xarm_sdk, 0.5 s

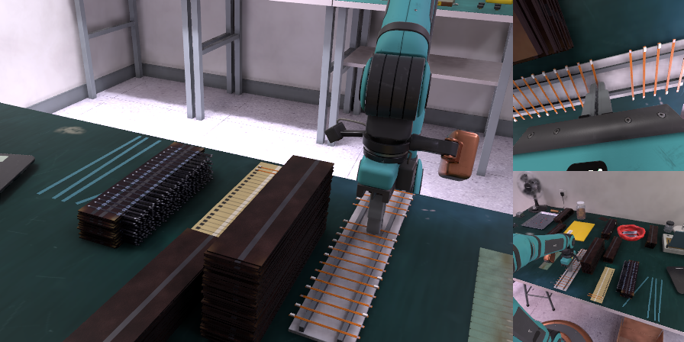R 467 26 23, 0 0 -100, -100 6 0, 2. Camera 1165 100 470, -82 -33 -47, -37 93 1
arm.set_servo_cartesian([466.7, 25.5, 23.4, 179.9, -0.1, -93.3])
arm.set_gripper_position(18)

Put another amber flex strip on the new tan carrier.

arm.set_servo_cartesian([459.1, 24.7, 39.5, 179.9, -0.1, -93.3])
arm.set_gripper_position(1)
